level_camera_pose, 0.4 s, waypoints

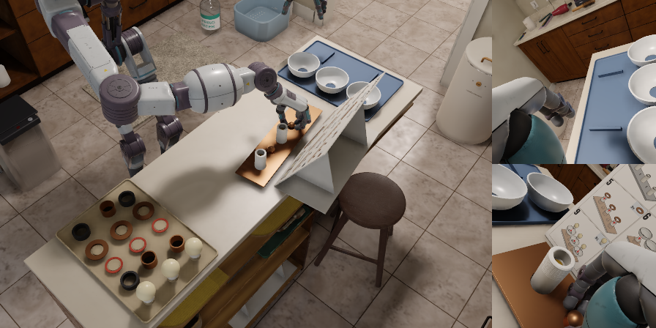R 161 1224 1183, -1 100 -1, 100 1 -8, 21, tips 21 37 153, 34 78 154, 9 80 154. L 223 1073 1639, 0 100 -1, -99 0 14, 119, tips 22 14 152, 34 -130 153, 9 -130 155. Camera 1267, 0 78 63, 100 0 0
R540806546499600499600501492021t500500500i500500500m500500500 L556768660500600499401500514119t500500500i500500500m500500500

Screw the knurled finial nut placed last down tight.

R540806545499600500600501501002t501511498i499494499m499494498 L556768660500600500401500514119i500500501
